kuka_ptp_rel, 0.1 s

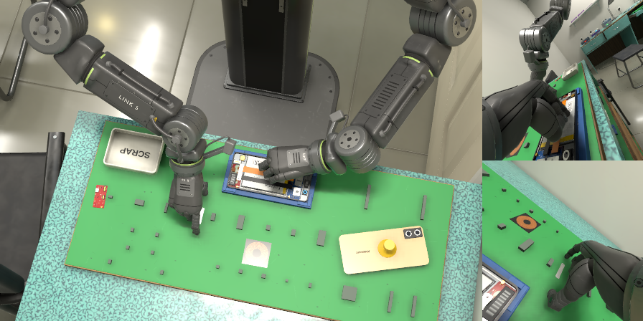R joints 49 22 -89 88 14 -59 86, 502 -4 20, 0 13 -99, 100 4 0, 43, tips 13 5 100, 13 86 102, 5 37 62, -8 34 55, -18 33 49. L joints 1 34 -25 97 88 -54 -68, 390 109 37, 3 -39 -92, -29 88 -38, 0, tips 17 -37 67, 15 -40 104, 5 -36 63, -8 -34 55, -19 -33 50. Torso joints 898. Base. Camera 871 203 1462, -32 -10 -94, -22 98 -3

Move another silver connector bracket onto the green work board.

R: GRIP(60.4)
R: SET_index({index_x 0.1, index_y -7.5, index_z 0.4})
